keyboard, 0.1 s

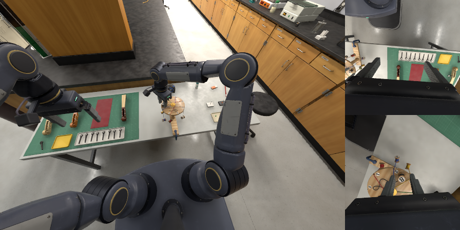R -58 545 445, -1 100 1, -69 -1 73, 36. L -330 354 210, 0 100 0, -99 0 -16, 110. Camera 730, 0 83 55, 100 0 0

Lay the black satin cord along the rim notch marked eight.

R> x18
